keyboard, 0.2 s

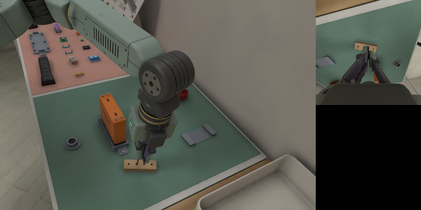R 2 464 350, -13 99 11, -96 -9 -27, 2. Base. Camera 551, 6 66 75, 100 -9 0

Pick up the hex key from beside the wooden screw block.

> r3 x2
